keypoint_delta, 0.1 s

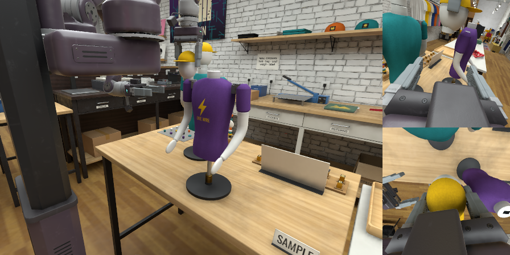R -13 -1 803, -1 100 2, 88 2 -47, 72. L -148 113 856, 94 0 -35, -35 0 -94, 94. Base. Camera 441, 0 30 95, 100 -2 0

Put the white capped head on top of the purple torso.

R528461466514500498489498495 L501500500500500499500501499 B500500500
